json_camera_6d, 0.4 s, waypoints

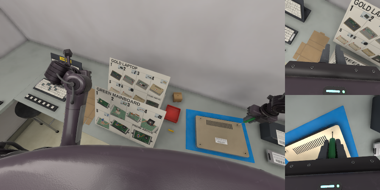R 631 150 715, 0 52 85, 87 42 -26, 18. L -289 -87 621, -1 -5 100, 100 0 1, 14. Base. Camera 813, 0 -52 -85
{"right": {"position": [0.631, 0.150, 0.715], "rotation": [0.491, -0.743, 0.455, 0.871, 0.416, -0.260], "gripper": 0.018}, "left": {"position": [-0.289, -0.087, 0.621], "rotation": [-0.005, -0.999, -0.048, 1.000, -0.005, 0.005], "gripper": 0.014}, "base": [0.000, 0.000, 0.000]}

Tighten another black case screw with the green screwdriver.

{"right": {"position": [0.631, 0.151, 0.717], "rotation": [-0.316, -0.807, 0.499, 0.949, -0.269, 0.166], "gripper": 0.000}, "left": {"position": [-0.289, -0.087, 0.621], "rotation": [0.005, -0.999, -0.043, 1.000, 0.005, 0.003], "gripper": 0.014}, "base": [0.000, 0.000, 0.000]}
